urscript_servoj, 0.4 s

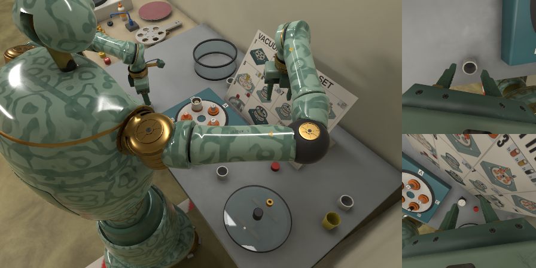R joints 108 65 -90 101 -126 120 -36, 480 -371 211, 0 -1 -100, 51 -86 1, 50. L joints 74 34 -82 130 112 -122 91, 343 106 68, 1 0 -100, -69 -72 -1, 58. Torso joints 297. Base. Camera -126 -537 842, 45 37 -81, 57 -82 -6
servoj([1.8769, 1.1401, -1.5627, 1.7604, -2.2069, 2.1015, -0.6277]) # right
rq_move(138) # right
servoj([1.2953, 0.5975, -1.4257, 2.2650, 1.9530, -2.1231, 1.5805]) # left
rq_move(120) # left
set_torso([0.297])
set_base([0.000, 0.000, 0.0000])

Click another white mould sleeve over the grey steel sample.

servoj([1.2671, 0.6004, -1.4356, 2.2719, 1.9156, -2.1162, 1.5786]) # left
set_base([0.000, 0.000, 0.0001])
